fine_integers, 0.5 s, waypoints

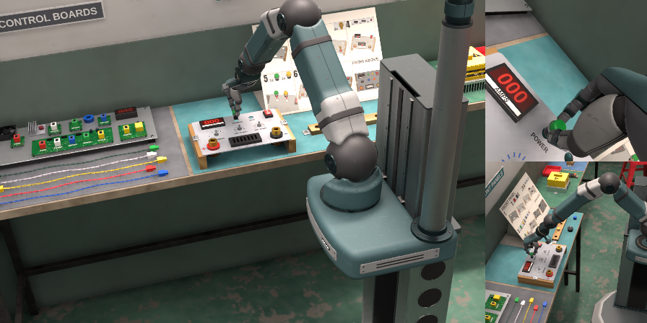R 199 -606 87, 0 0 -100, 19 -98 0, 4, tips 16 34 124, 16 61 126, 7 45 63. Base. Camera 537 1176 1117, -16 -81 -56, -97 23 -6
19899,-60578,8672,-31228,-3027,-82,397,1640,3406,12424,1598,6141,12558,672,4465,6276,0,0,0

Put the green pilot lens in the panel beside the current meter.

19878,-60683,8417,-31499,-3882,432,0,1828,5110,11821,1927,4232,11876,671,4471,6273,-2,0,-2
